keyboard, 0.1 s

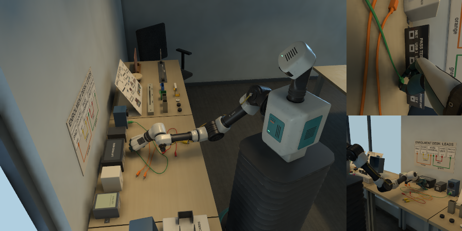R -244 1034 1129, -39 76 51, -79 1 -61, 7, tips 14 31 124, 15 62 126, 7 43 74, -10 40 66, -22 39 59. Base. Camera 1048, -1 58 82, 100 1 0

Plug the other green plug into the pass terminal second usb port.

> d1 x1 index 0 1 0
